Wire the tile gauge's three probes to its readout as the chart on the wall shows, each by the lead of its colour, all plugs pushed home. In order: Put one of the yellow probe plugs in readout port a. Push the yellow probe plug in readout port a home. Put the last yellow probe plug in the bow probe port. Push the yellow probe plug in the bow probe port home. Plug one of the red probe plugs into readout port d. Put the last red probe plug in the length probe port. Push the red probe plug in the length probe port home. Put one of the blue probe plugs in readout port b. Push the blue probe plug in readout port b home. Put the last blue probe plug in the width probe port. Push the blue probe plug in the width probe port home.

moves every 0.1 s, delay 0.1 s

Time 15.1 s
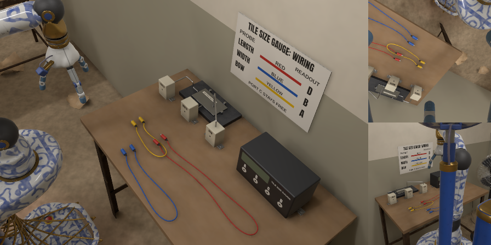C547 R414685462500600500440500580142t500418647i571541647m429541647e338651451

hold
R503500502t500506500i495497500m505497500
R507500506t500512500i490494500m510494500
R508500506t500511500i490494500m510494500
Rt500509499i491495499m509495499
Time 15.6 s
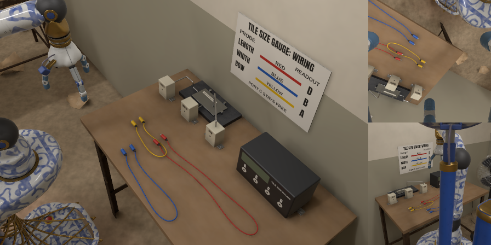C547 R416685464500600500440500580129t500427647i563536647m437536647e339651451

Rt500506500i491495500m509495500
Rt500505500i490495500m510495500
Rt500506500i490494500m510494500
Rt500507500i490494500m510494500
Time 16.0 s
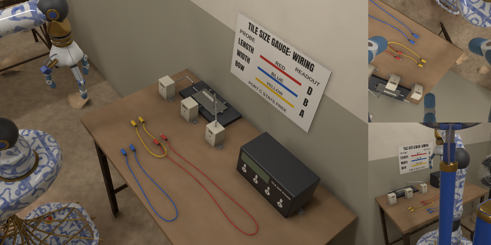C547 R416685464500600500440500580106t500436647i551530647m449530647e340651452

Rt500508500i490494500m510494500
Rt500508500i490494500m510494500
Rt500508500i490494500m510494500 B500497500
Rt500508500i490494500m510494500 B501488500
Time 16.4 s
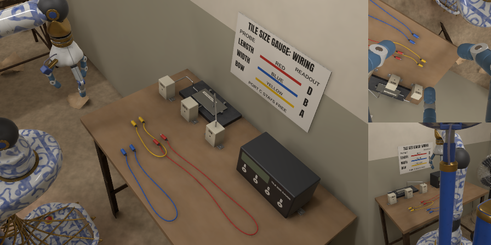C547 R416685464500600500440500580080t500446647i539523647m461523647e340651452

Rt500508500i489494500m511494500 B503477500
Rt500511500i489494500m511494500 B504466500
R501500500t500512500i489494500m511494500 B504457500
Rt500512500i495497500m505497500 B505451500
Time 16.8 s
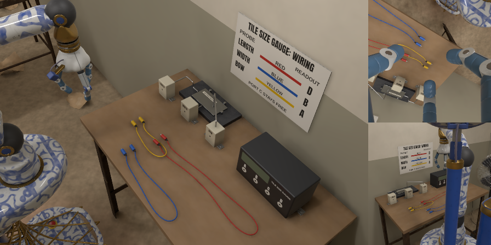C547 R424685456501600500440501580053t500458647i526515647m474515647e346651445

Rt500512500i495497500m505497500 B506448500
Rt500513500i496498500m504498500 B506446501
Rt500504499i494496498m506496498 B505448500
Rt500514494i480488490m520488490 B504453500
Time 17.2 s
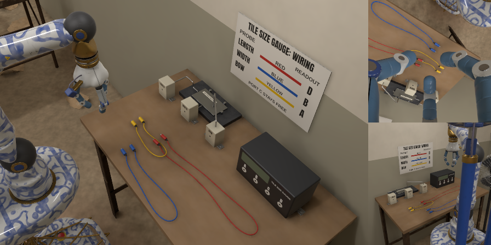C547 R439685440500600500440500580033t500474647i520512647m480512647e361651429

Rt500504500i500499500m500499500 B504460500
Rt500508498i493496497m507496497 B503470500
Rt500497503i509506504m491506504 B502481500
hold
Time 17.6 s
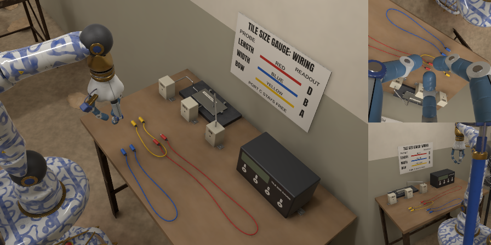C547 R449685429500600500440500580013t500482644i511506643m489506643e373651417

hold
hold
hold
hold
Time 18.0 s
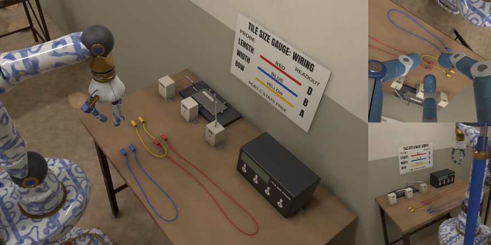C547 R450685428500600500440500580027t500478647i518511646m482511646e374651415

hold
hold
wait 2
R502502500
R507505499498499498500
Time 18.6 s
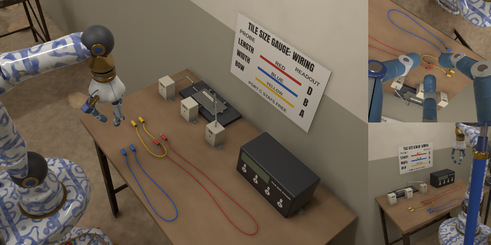C547 R449685428500600500440500580027t500478647i518511646m482511646e374651416

R513509499496498497500
R519514499495497496500
R526519499494495494500
R531522499492493492500
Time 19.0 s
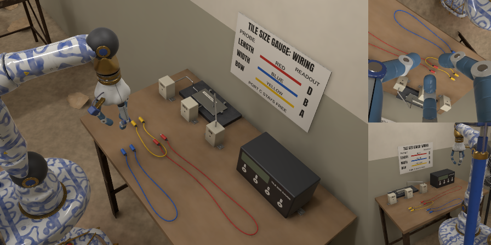C547 R455689428504600495438506578027t500478647i518511646m482511646e376651416

R535526499490491490500
R540529501488489489500
R544531504486485488500
R547533509485481487500
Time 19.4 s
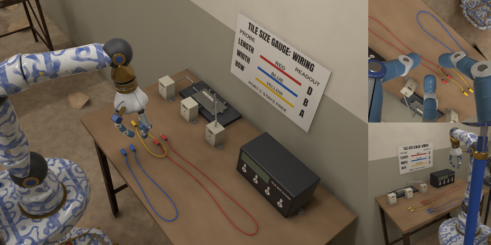C547 R470699427517597483430524567028t500478647i518511646m482511646e381650418

R548536514485477486500
R546537522485472485500
R543539534485466485500
R537542546486462487500
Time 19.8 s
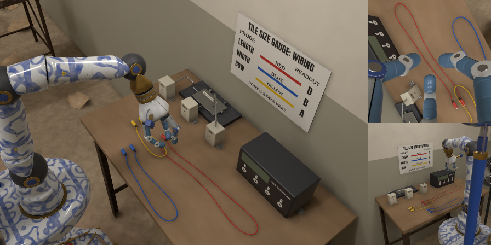C547 R490714433541587472420549535028t500478647i518511646m482511646e388651423

R528547559488458489500e514503517
R515550570491454490500
R500551580496452492500
R485549585502452494500
